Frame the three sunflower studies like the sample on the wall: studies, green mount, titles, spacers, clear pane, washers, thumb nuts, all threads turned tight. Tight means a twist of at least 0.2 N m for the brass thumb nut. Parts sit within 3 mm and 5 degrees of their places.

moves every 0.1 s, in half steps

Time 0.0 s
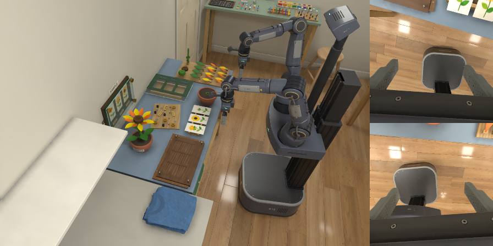C545 R598756618500600500515500599110e674683634 L563769528500600500515500599110e629687492

R502498500 L502498500
B502502500
B508507502
R500500498 L500500498 B516515503
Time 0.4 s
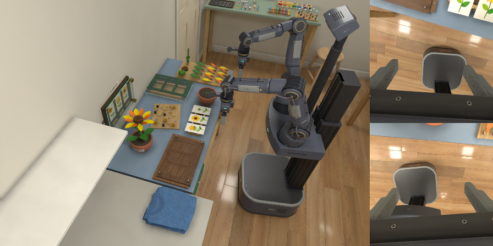C545 R596756616500600500515500599110e672683633 L562769526500600500514500599110e628687491

B524523505
B531529506
B538535508
B542540508
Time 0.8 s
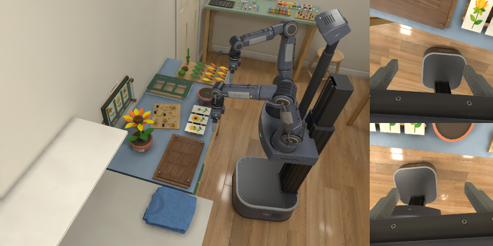C545 R579756604500600500513500599110e657683623 L546769513500600500512500599110e615687481

B547544509
R502498496 B550547510
B551548511
B551549511
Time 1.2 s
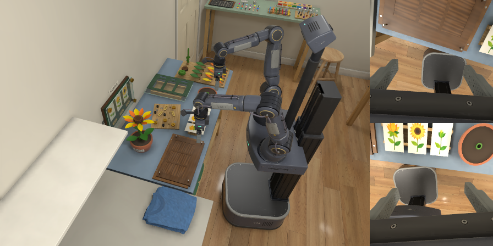C545 R557756586500600500510500599110e632683606 L527769495500600500510500600110e594687463

B550547510
B548545509
B542540508
B538536508
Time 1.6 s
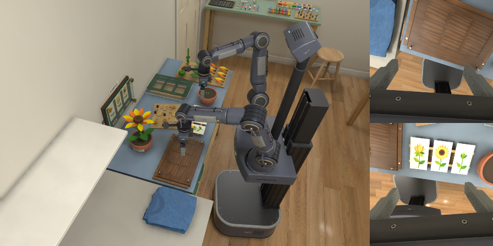C545 R532756565500600500507500600110e609683589 L504769472500600500507500600110e575687444

B533531507
B525523505
B518517504
B510509502
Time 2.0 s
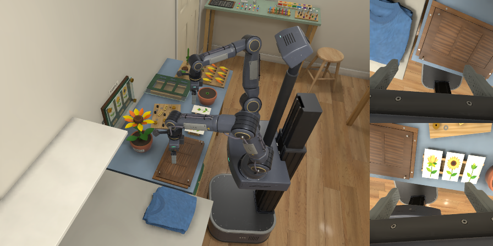C545 R521756555500600500506500600110e596683579 L495769462500600500505500600110e564687433

hold
hold
hold
hold
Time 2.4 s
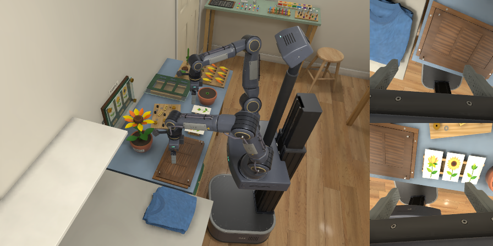C545 R521756555500600500506500600110e595683578 L495769462500600500505500600110e563687433

hold
hold
hold
R506524501500502500472 L518498484
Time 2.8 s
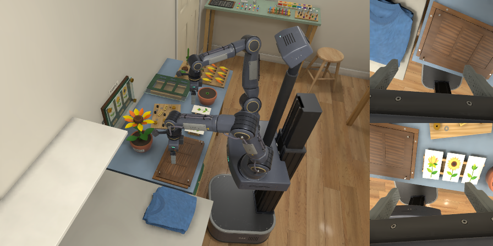C545 R521756555500600500506500600110e594683578 L495769462500600500505500600110e563687433

R508552499500506500500 L534498466
R514580500500510500500 L555500444
R516598500500512500500 L567500430
R518610500500512502500 L574498423
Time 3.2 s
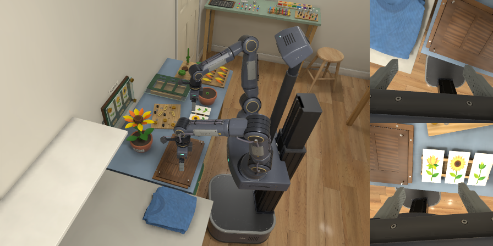C545 R523774555501600500513500599083e591683578 L506769450500600500505500600110e574684427

R516614500500512502500 L576498421
R516614500500512500500 L580498421
R516610498500512500500 L576500423
R516610500500512500500 L574500425
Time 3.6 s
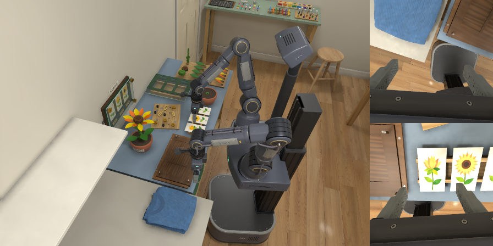C545 R526798555501600500522500598082e581686578 L522769433500600500505500600110e592682421

R516604500500512502500 L569498430
R512580499500510502500 L555498446
R510554499 L539498463
R506528501 L521498480
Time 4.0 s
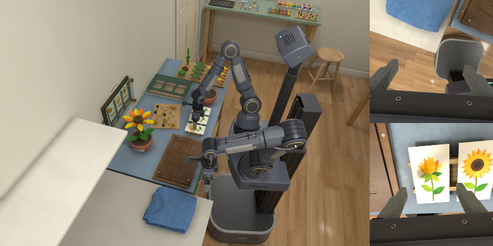C545 R529814555500600500527500596082e568691577 L532769423500600501505499600110e605683420

hold
hold
hold
R502498500500502500500
hold
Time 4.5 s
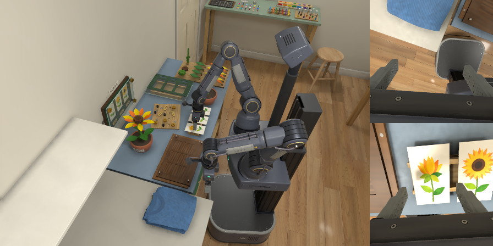C545 R529814555500600500528500596082e567691576 L532769423500600500505500600110e605683420

R500498500500500500500 L504498500
hold
hold
hold
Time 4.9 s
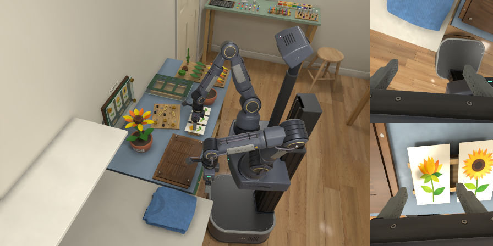C545 R528814555500600500527500596082e567691576 L532769423500600500505500600110e606683419

R493514507
R486530514500502500500
R486536514
R491532509
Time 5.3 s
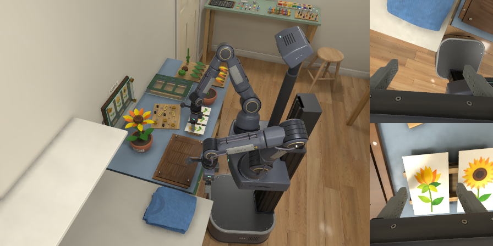C545 R526820557501600500528500596082e562694577 L532769423500600500505500600110e605683419

R496526503
R498520502
R502512500
hold
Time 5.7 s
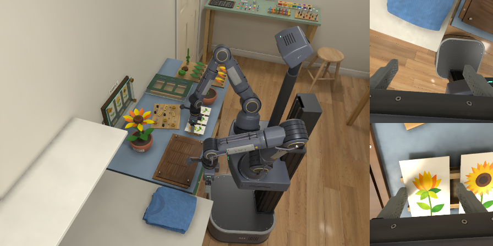C545 R525824557500600500528500596082e558696576 L532769423500600500505500600110e606683419

R502502500
R502502500500500500497
hold
R502502500500500500497
hold
R502502500500500500497
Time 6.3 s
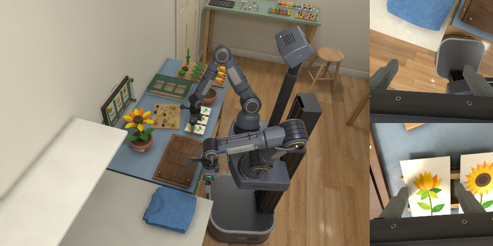C545 R525824557500600500528500596079e558696576 L532769423500600500505500600110e605683419

R502502500500502500497
hold
R502502500500500500500
R504502502500500500497
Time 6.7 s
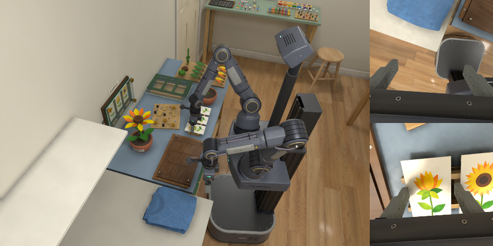C545 R525824557500600500528500596073e558696576 L532769423500600500505500600110e605683420

hold
R504502502502500500497
hold
R504502502500500500497
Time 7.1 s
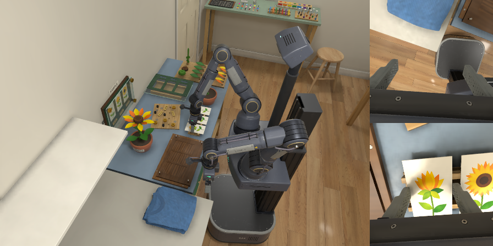C545 R525824557499600500528500596070e558696576 L532769423500600500505500600110e605683419

hold
R504502500502500498497
hold
R502502500502500500497
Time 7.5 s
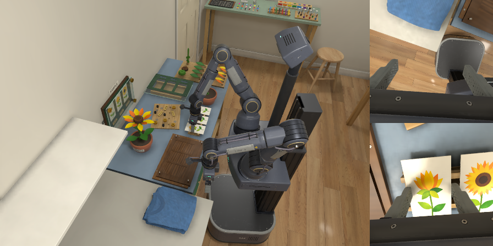C545 R525824557500600500528500596064e558696576 L532769423500600500505500600110e605683420

R502504500500500500497
R502502502500502500497
hold
R504502502500500500497
